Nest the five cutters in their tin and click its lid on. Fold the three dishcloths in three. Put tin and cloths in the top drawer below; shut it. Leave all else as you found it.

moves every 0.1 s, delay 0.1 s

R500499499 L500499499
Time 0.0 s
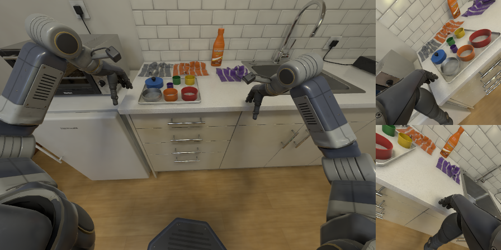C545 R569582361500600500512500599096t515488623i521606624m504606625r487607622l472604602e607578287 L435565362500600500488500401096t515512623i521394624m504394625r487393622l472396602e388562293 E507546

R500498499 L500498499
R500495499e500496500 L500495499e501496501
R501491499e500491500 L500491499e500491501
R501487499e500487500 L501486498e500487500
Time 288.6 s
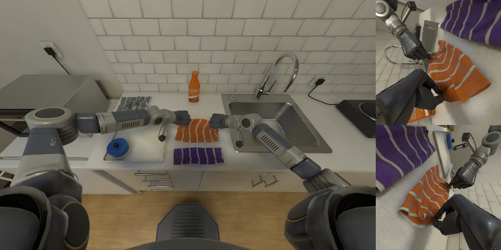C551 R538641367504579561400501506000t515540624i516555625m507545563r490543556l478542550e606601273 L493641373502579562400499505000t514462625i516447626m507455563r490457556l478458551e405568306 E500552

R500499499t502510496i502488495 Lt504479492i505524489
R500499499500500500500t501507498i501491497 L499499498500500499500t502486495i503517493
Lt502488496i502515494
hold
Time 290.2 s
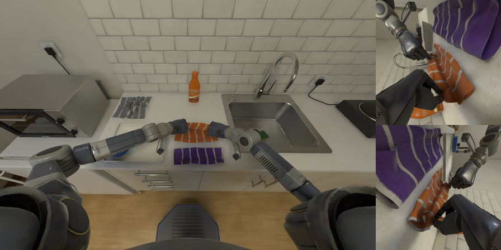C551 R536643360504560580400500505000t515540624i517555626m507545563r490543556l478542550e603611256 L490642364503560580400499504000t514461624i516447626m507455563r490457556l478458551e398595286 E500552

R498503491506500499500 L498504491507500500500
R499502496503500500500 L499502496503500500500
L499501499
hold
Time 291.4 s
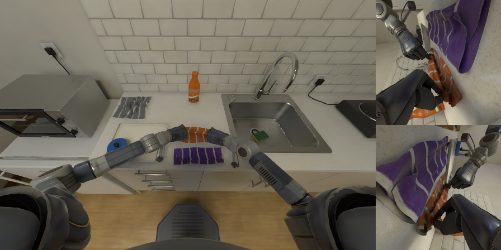C551 R534646354504556583400501505000t515540624i517555626m507545563r490543556l478542550e602613249 L489646359503556583400500504000t514461624i516447626m507455563r490457556l478458551e398603277 E500552

R500508495494500501500 L499509495494500500500
R500507496496500501500 L500506496496500500500
R501504497498500500500 L500503497498500500500
L500502498
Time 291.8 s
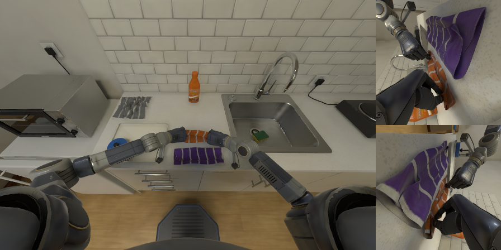C551 R534650352504563577400500505000t515540624i517555626m507545563r490543556l478542550e602613250 L489650357503563577400499504000t514461624i516447626m507455563r490457556l478458551e397599281 E500552

hold
Rt501510497i501488496
Rt502512496i502486495
Rt502514495i502484494
Rt502513496i502486495
Rt502511496i502488495l500500501 L499499499t502490497i502513495m500500501r500500501
R502500498t502501499i501498498m499500503r500498502l500500503 L498499498t502499499i501502499m500501504r500501502l500500502
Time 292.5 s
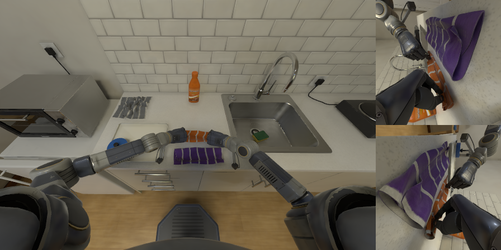C551 R535650352504564577400500505000t514540624i516554626m507545563r490543556l478542550e602612250 L490650356503564577400499504000t514461624i516447626m507455563r490457556l478458551e397599281 E500552

R503500497t501489500i499510499m500497506r500498507l501498506 L497499498t501510500i499489500m500501506r500502506l501503505
R504499497t501484501i499514500m500499510r500499506 L496499498t501514500i498484499m500502508r500503507l501503507
R504499498t500484501i498515500m500500507r500499504 L496499497501500500500t501514500i499484499m500500507r500501507
R503499498501500500500t500492500i499508500r500500502l500500502 L497499497t500507500i499491500m499500505l500500504
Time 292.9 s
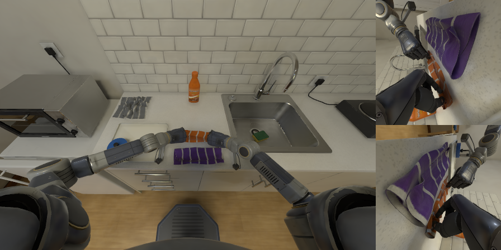C551 R536650351504564577400500505005t515532624i516563625m507543569r490541561l478540556e603612249 L488650356503564577400499504006t515469624i516439626m507457569r490460561l479461556e396599280 E500552

R502499497i500502500m499500502r500500502l500500502 L497499497i500497500r500500502l500500502
R502498497r500500502 L497499497r500500501
R503498497501500500500i500499500m500500501r500500502l500500501 L497499497501500500500i500501500r500500501
R504499497r500500502 L497498497
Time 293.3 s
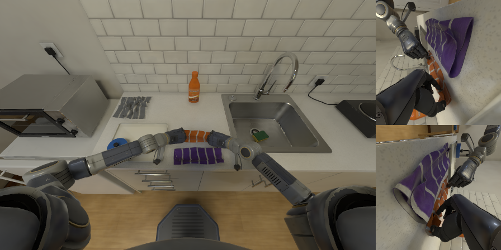C551 R537650351504563577400500505017t515524624i515570625m506543574r490540564l478540558e604611248 L487650355503563577400499504018t515476624i515430625m506457574r490460565l478461559e395599279 E500552

R503499497l500499501
L499499498
hold
hold
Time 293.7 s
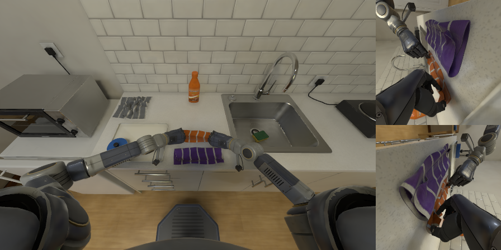C551 R538650350504563578400500505017t515524624i515570625m506543574r490540566l478539559e605610247 L486650354503563578400499504018t515476624i515430625m506457574r490460566l479461559e394599278 E500552

Rl501500500
hold
hold
L501499500
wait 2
L499500499
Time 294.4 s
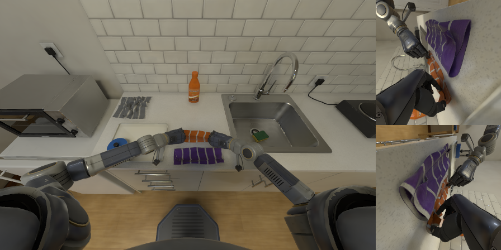C551 R538650350504563578400500505017t515524624i515570625m506543574r490540566l479539559e605610247 L486650355503563578400499504018t515476624i515430625m506457574r490460566l479461559e394599278 E500552

hold
R500499497 L499499497
R501498494 L499498494
R503495490499500500500 L498496490499500500500
R505492486496500500500 L496492486497500500500
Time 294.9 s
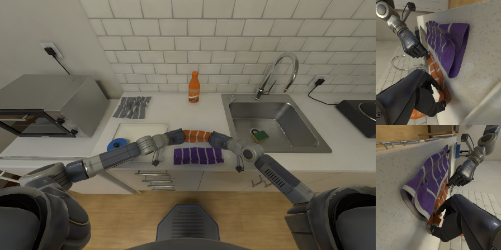C551 R539649348504563578400500505017t515524624i515570625m506543574r490540566l479539559e606609246 L486649353503563578400499504018t515476624i515430625m506457574r490460566l479461559e394599277 E500552

R505490485494499500500 L494489484494499500500
R505487486492499500500e507492499 L494487485491499500500
R507485489490499500500 L494485488490499501500
R507484493488499500500 L494484492489499501500
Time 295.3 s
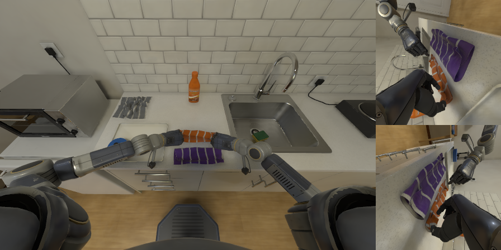C551 R541645342503571571400501504017t515524624i515570625m506543574r490540566l479539559e609606244 L483645347502571571400500503018t515476624i515430625m506457574r490460566l479461559e390593277 E500552

R507484497488499500500 L494484495488499500500
R508485500488499501500 L493485498487499500500
R508486502488499501500 L493485500487499500500
R508486504488499500500 L493486502488499500500e505454519
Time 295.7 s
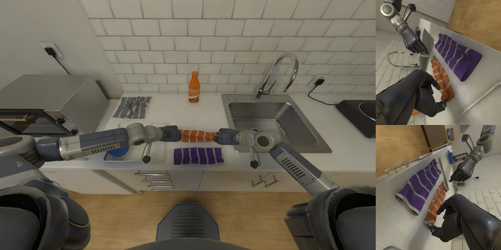C551 R545638341501583556400501502017t515524624i515570625m506543574r490540566l479539559e613600250 L480638345500583556400499502018t515476624i515430625m506457574r490460566l479461559e387574286 E500552

R507487504489499500500 L494487503490499500500e506465513
R505490503492500500500 L495490502492499500500e505478508
R503494501496500500500 L497494499495500500500e502491503
L499497498498500500500
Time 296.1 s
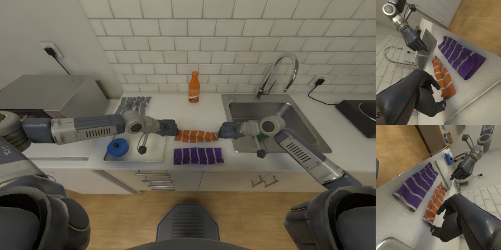C551 R547634342501590544400501501017t515524624i515570625m506543574r490540566l479539559e616593259 L478634345499589545400499500018t515476624i515430625m506457574r490460566l479461559e388558292 E500552

R500499499500500500500
hold
L500500499
hold
R499499500t500496500i500504500 L500500500t500504500i500497500
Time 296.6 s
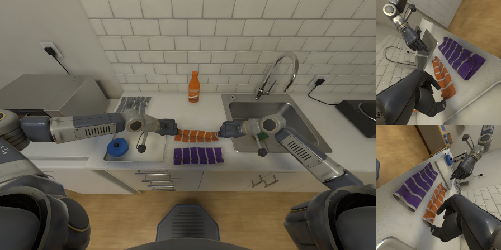C551 R547633342501590543400501501017t515524624i515570625m506543574r490540566l479539559e617592260 L478633345499590543400499501018t515476624i515430625m506457574r490460566l479461559e388557292 E500552

R496500504498500500500t500487500i500512500 L503500504498500500500t500512500i500488500
R491501510495501500500t500484500i500516500 L508501510495500500500t500516500i499484500
R485502519491501500500 L514502519491501500500
R479502527488501500500 L519503527487501500500i500494500
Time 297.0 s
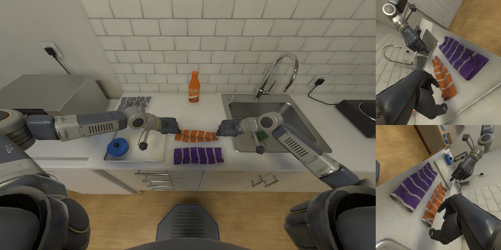C551 R545634345501592540400501501033t515514624i515581625m506544574r490540566l479539559e616592265 L479633348499592540400499501033t515486624i515420626m506457574r490460566l479461559e390559295 E500552

R476503529486501500500 L522503530486501500500
R476504529486501500500 L523504529486502500500e539512529
R478507527487502501500 L520507527487502500500e542511527
R481511525488502501500 L517510526488501501500e545516523
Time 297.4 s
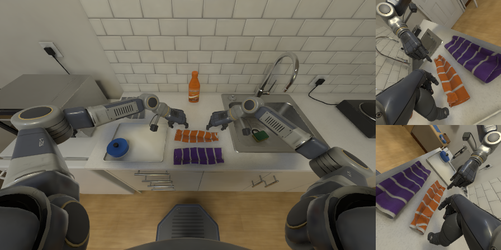C551 R536636356501598520400501502042t515508624i515586625m506544574r490540566l479539559e607587287 L489636359500598519400499503042t515492624i515414626m506457574r490460566l479461559e405566306 E500552

R486514520490502500500 L513515522490501501500e543518517
R490517515492501500500 L509517517492501500500e539515513
R495517509495501500500 L504517510495500500500
R498516502497501500500 L501516503497500500500
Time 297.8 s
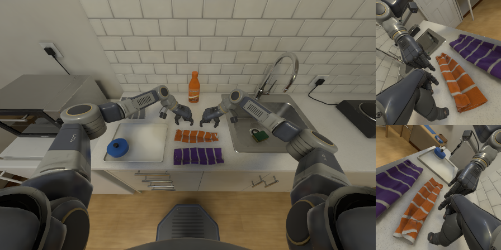C551 R529643366501600503400501505042t515508624i515586625m506544574r490540566l479539559e594586300 L495642369500600502400499506042t515492624i515414626m506457574r490460566l479461559e423573314 E500552

R500512499 L499512500
R499508498 L499508498
R500503499 L499503499
hold
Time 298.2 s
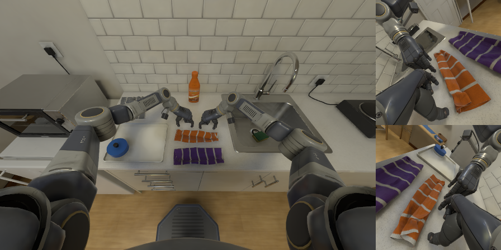C551 R528648366501600500400501506042t515508624i515586625m506544574r490540566l479539559e591588301 L495648370500600499400500506042t515492624i515414626m506457574r490460566l479461559e427576314 E500552

hold
hold
R499499496 L499499496
R499498494 L499499493
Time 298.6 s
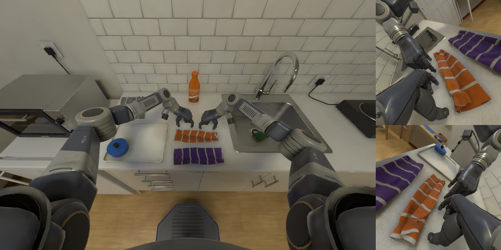C551 R529649366501600500400501506042t515508624i515586625m506544574r490540566l479539559e591589301 L495648370500600500400500506042t515492624i515414626m506457574r490460566l479461559e427576314 E500552

R499498491 L499498490
R499498488e506499496 L500498488
R499498486e507499496 L500498487
R499498487 L500498486
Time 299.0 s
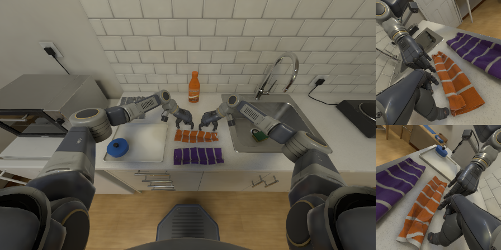C551 R528648362501600500400501505042t515508624i515586625m506544574r490540566l479539559e593589299 L495648366500600500400500506042t515492624i515414626m506457574r490460566l479461559e424576313 E500552

R500499487 L499499486
R500499487 L499499486e492495498
R500500487 L499499487e494496499
R500500487 L500499486
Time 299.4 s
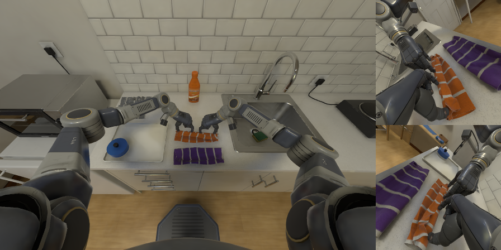C551 R528648358501600500400501506042t515508624i515586625m506544574r490540566l479539559e597590296 L495648361500600500400500506042t515492624i515414626m506457574r490460566l479461559e419575312 E500552

R499499487 L500500486
R500499487 L499499486
R500499486 L499499486
R500499486 L499499487
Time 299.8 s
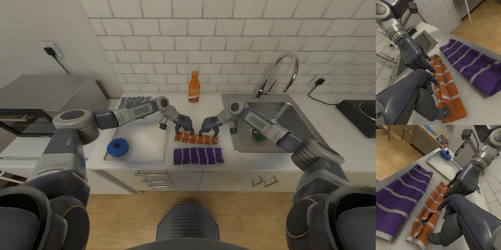C551 R528648352501600500400501506042t515508624i515586625m506544574r490540566l479539559e599591292 L495648355500600500400500506042t515492624i515414626m506457574r490460566l479461559e415575310 E500552

R501497487 L498497487501500500500
R502494488502499500500e508498493 L498494487502500500500
R503490488505499500500e511496490 L496489487504499500500
R505486488506499500500 L494486488506499500500
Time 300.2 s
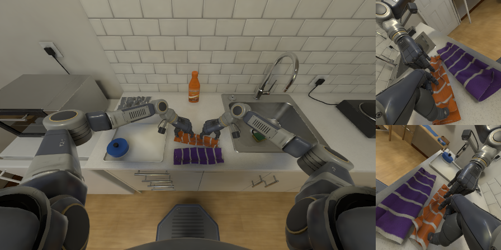C551 R529646347501600502400501505042t515508624i515586625m506544574r490540566l479539559e603591288 L495646349499600502400499506042t515492624i515414626m506457574r490460566l479461559e411573308 E500552

R505488490505500500500 L494487490506500500500e488488495
R503492493504500500500 L496492493504500500500e494491498
R501496497 L498496497e496496498
hold
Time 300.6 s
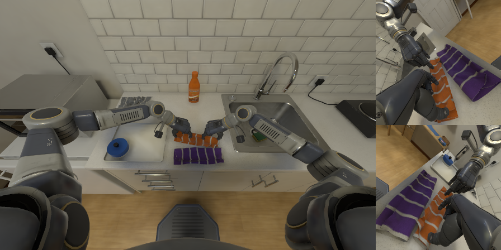C551 R531642344501600510400500504042t515508624i515586625m506544574r490540566l479539559e607591284 L492642347499600510400499505042t515492624i515414626m506457574r490460566l479461559e405568306 E500552

hold
hold
R499493501501500500500t500506500i500495500 L497493500501500500500t500494500i500503500
R497486505502499500500t500514500i500488500 L493486503502499500500t500487500i500511500
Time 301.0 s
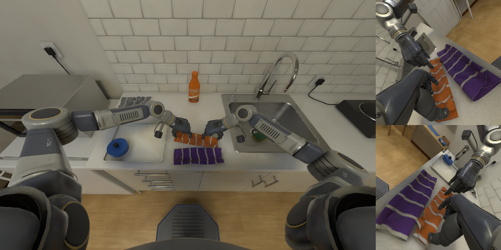C551 R531642344501600510400500504042t515508624i515586625m506544574r490540566l479539559e608590283 L492642347499600509400499505042t515492624i515414626m506457574r490460566l479461559e405568306 E500552

R492480510503498499500i500488500 L487480508503498500500t500487500
R487476514505498499500t501500500i500499500 L481476511504498500500t500491500i500511500e487486492
R480476515505499500500t501504499i501495499m500500499r500500499 L475476512505499499500t501497499i501505499e486488490
R476479516505499500500t500500501i500496500m499500500r499500500 L472480513505499499500t501501500i500504500e484493487
